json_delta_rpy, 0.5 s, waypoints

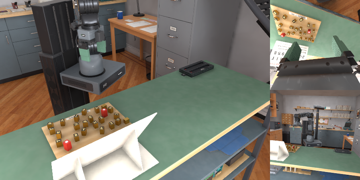R 314 -273 1124, 0 0 -100, 0 100 0, 94. Base. Camera 847 -920 1442, -41 76 -51, 88 47 -2

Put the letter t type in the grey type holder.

{"arm": {"position": {"x": -0.1, "y": 0.9, "z": -0.1}}, "base": {"forward": 15.6, "left": -1.2, "turn_left": -9.5}}
